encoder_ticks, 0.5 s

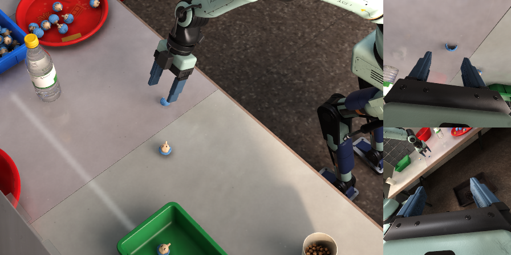R joints -1 11 -11 111 55 67 74, 348 -86 251, 12 90 -41, 91 -27 -32, 94. L joints 62 27 25 93 -70 40 95, 266 630 50, 0 47 -88, -100 -1 0, 64. Torso joints 278. Camera -554 1200 1333, 44 -35 -83, -66 -75 -3
2032,2175,1921,3309,2679,2810,2885,94,2757,2357,2330,3103,1255,2501,3132,64,278

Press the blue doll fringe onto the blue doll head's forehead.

2032,2175,1921,3309,2679,2810,2885,94,2752,2391,2303,3102,1214,2468,3163,44,278
